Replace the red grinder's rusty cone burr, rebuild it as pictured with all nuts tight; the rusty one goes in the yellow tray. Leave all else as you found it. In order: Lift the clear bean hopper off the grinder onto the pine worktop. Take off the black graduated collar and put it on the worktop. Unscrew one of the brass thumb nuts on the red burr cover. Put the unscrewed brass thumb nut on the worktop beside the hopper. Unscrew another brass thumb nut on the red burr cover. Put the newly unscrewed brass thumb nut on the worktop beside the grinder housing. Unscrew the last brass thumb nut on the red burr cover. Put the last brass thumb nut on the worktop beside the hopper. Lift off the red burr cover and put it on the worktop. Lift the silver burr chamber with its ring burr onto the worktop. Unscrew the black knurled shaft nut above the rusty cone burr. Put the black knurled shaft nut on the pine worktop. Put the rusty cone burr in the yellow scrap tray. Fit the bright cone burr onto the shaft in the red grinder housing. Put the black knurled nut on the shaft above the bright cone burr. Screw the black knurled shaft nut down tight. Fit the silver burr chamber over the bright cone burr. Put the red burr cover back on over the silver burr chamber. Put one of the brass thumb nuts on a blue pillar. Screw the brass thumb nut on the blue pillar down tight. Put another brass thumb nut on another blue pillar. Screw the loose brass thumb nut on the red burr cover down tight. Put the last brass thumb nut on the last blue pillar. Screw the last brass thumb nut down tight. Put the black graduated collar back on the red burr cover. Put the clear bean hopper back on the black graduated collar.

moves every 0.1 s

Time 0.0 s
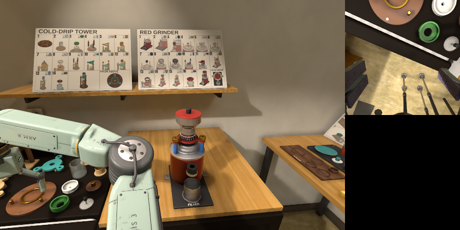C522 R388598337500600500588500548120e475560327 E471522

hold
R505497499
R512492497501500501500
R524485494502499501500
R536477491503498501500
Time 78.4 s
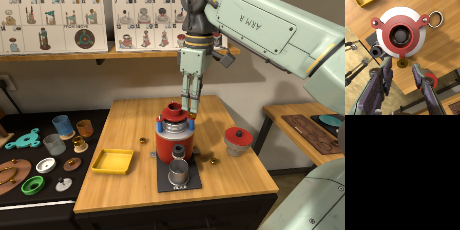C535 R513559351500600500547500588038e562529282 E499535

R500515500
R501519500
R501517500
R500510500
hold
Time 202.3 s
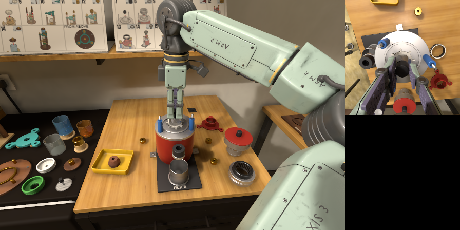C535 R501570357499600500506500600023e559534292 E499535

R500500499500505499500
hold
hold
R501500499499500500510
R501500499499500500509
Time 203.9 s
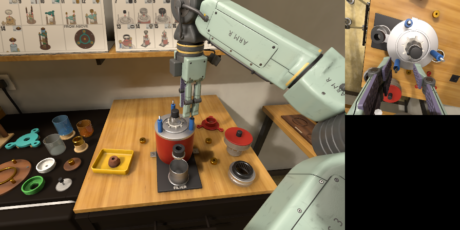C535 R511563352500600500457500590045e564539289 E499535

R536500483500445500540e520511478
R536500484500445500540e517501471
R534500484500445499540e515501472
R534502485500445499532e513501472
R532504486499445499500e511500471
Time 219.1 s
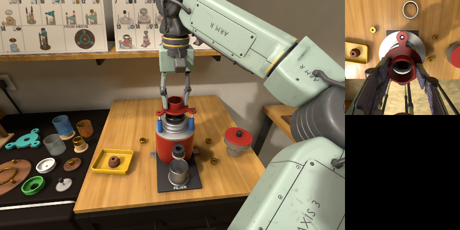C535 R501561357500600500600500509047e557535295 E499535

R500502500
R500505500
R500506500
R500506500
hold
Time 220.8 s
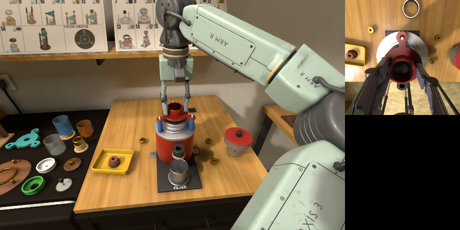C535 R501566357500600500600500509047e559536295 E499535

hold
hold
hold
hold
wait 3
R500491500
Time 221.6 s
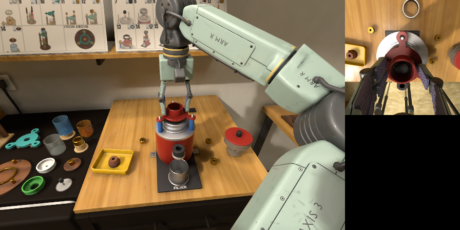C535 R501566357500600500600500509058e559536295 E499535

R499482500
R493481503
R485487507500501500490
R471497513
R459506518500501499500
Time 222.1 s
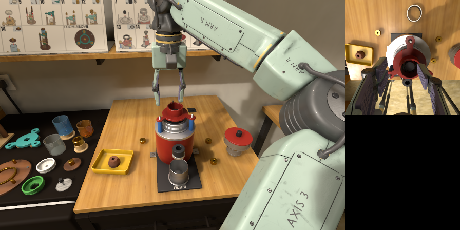C535 R494559360500600500600500508052e551533299 E499535

R454518521500502500500
R455527520
R462538517500502500500e480511522
R470546513501502500500e488514518
R479553509e497519514
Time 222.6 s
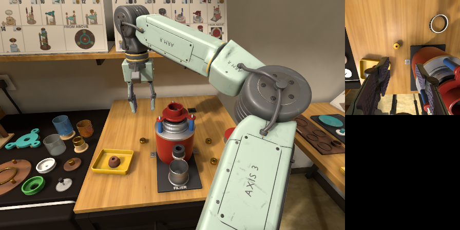C535 R473575369501600500600499505048e539537312 E499535

R487556506501501501500
R493558504500501501500
R498554502500502501500
R500541500
R500527499
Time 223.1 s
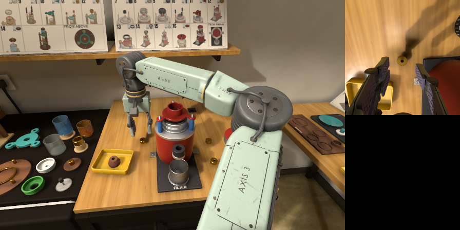C535 R469603371500600500600500503048e541549317 E499535

R500514499
hold
hold
hold
R500506500500500500484
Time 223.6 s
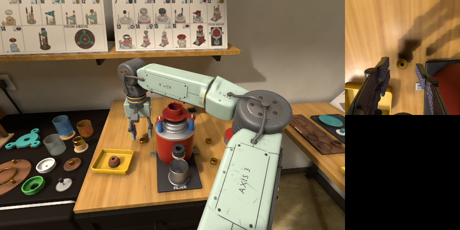C535 R469606371500600500600500503048e542550318 E499535

R500512500
R500515500
R500514500
R500508500
hold
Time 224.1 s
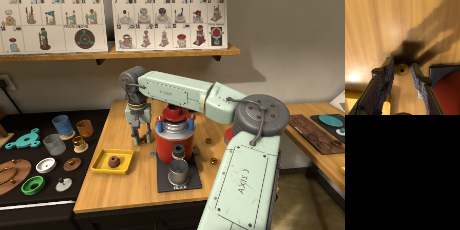C535 R469612371500600500600500503032e543553318 E499535

hold
R500500500500500500482
hold
hold
hold
hold
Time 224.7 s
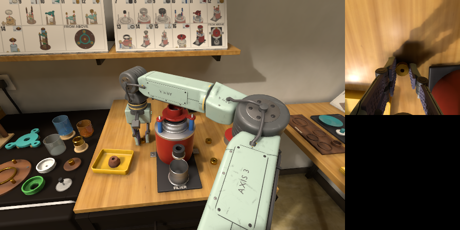C535 R469612371500600500600500503023e543553318 E499535

hold
hold
hold
hold
hold
R500491500
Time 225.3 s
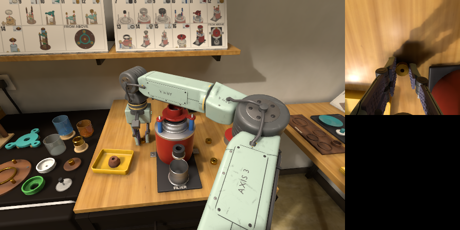C535 R469612371500600500600500503023e543553318 E499535

R500480500
R500464500500499500500
R500452500500498499500
R501447500500497499500e491475493
R503445500500497500500e491474492
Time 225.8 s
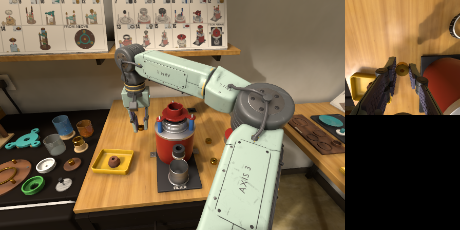C535 R470593371500600500600500505023e540544316 E499535

R509446500500497500500
R514448500500497500500
R523451500500497500500
R531455500500497500500
R541466500500497499500
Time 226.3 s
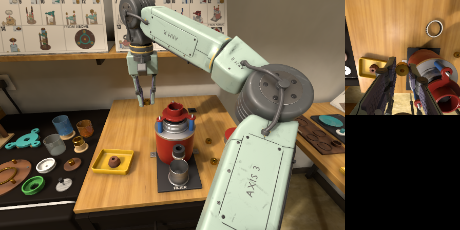C535 R479566371500600501599500511023e540535310 E499535

R546477500500497499500
R544487500500497500500
R536496499499498500500
R523505500
R510511500
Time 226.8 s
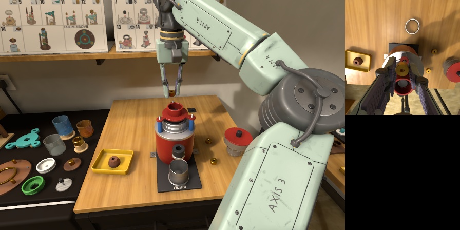C535 R499560371499600500599501515023e548535304 E499535

R502509500
hold
hold
R500504500e501498498
R500508500
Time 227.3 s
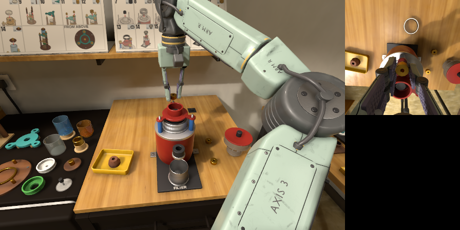C535 R499563371500600500599500515023e549536304 E499535

R500509500
R499508500501499500500
hold
R500501500500500500500
hold
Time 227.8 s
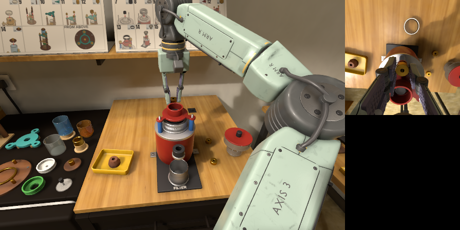C535 R499566371500600500599500516023e551537303 E499535

hold
R500501500500523500500
R500501500500547500500e498494497
R500501500500557500500e498496498
R500501500500557500500e499500500
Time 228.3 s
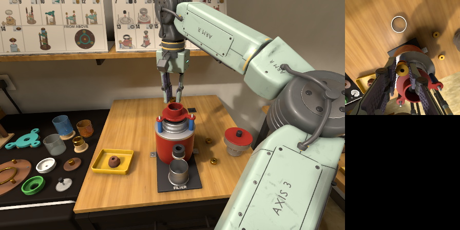C535 R499566371500600500588500453023e550535302 E499535

R500501500500557500500e499499500
R500501500500558500500e500500501
R500501500500557500500e500499500
R500501501500557500500e500500500
R500501501500557500500e499499500
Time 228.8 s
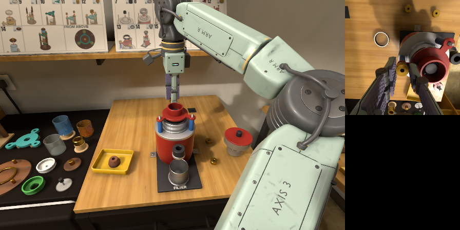C535 R499566371501600500514500401023e550534302 E499535

R500501501500558500500e501503501
R500501501500558500500
R500501501500558500500e501502501
R500501501500558500500
R500501501500558500500e501502500
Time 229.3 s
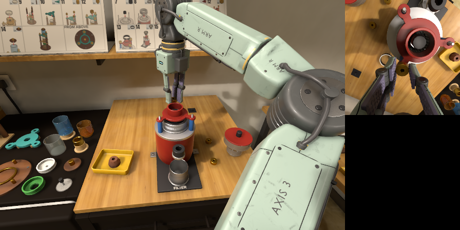C535 R499566371500600499420500440023e550534302 E499535

R500501501500558500500e500500499
R500501501500554500500e501504501
R500501500500536500500e502505502
R500501500500515500500
hold
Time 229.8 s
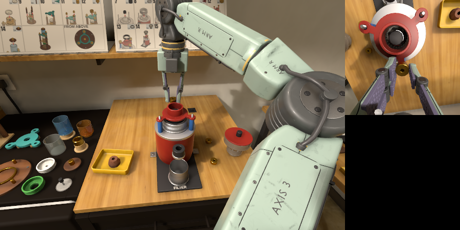C535 R499566371500600499400500510023e550535303 E499535

hold
R500501500500477500510
R500501500500453500507
R500501500500442500500
R500500500500442500500
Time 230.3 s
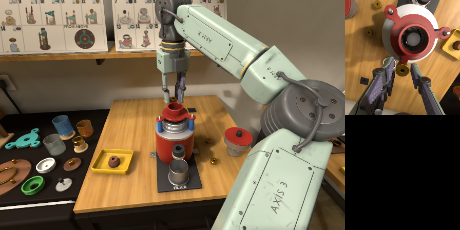C535 R499566371500600499414500449030e551539305 E499535

R500499500500442500500
R500500500500442500500e500507504
R500500500500442500500e500502501
R500500500500443500500
R500500500500442500500e500500500
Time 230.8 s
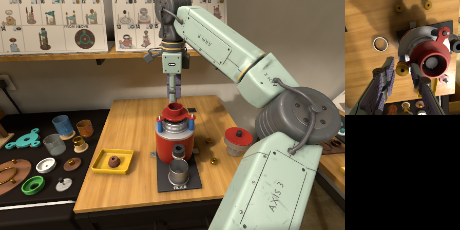C535 R499566371500600500502500400030e551544308 E499535

R500500501500442500500
R500499500500442500500e500496498
R500500500500442500500e501498499
R501500500500443500500e501499499
R500500500500442500500e500500499
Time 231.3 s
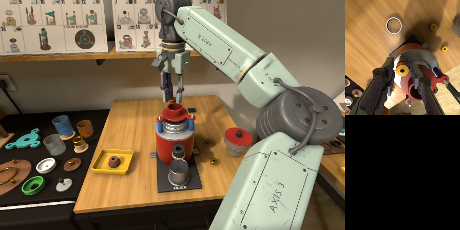C535 R499566371500600500582500443030e551544308 E499535

R500500500500441500500
R500500500500445500484e500499499
R500500500500464500500
R500500500500488500500e500494497
R500500500500519500500
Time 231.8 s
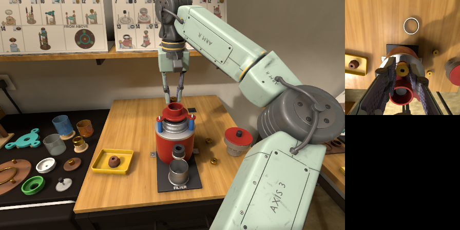C535 R499566371500600500599500510024e551543307 E499535

R500500500500544500500
R500500500500556500500
R500500500500557500500
R500500500500557500500
R500500500500558500500e498491495
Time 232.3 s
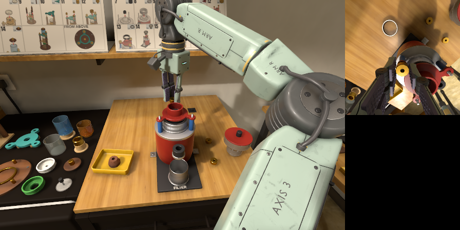C535 R499566371500600500561500421023e550536303 E499535

R500500500500557500500
R500500500500558500500e500500500
R500500500500557500500
R500500500500557500500e500502502
R500500500500557500500
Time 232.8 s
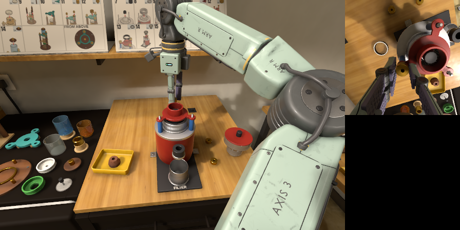C535 R499566371500600500462500408023e550534302 E499535

R500500501500558500500e500502502
R500500501500558500500e500502501
R500500501500559500500e501504502
R500500501500558500500
R500500501500554500500e500501501
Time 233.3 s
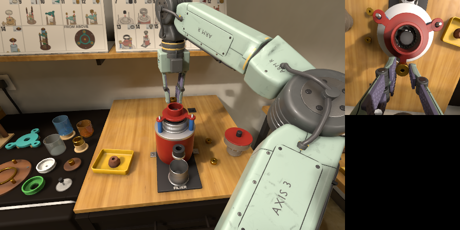C535 R499566371500600500401500488023e550534302 E499535

R500500501500535500500
R500500501500512500510
R500500501500481500507
R500500500500456500500
R500501500500444500500
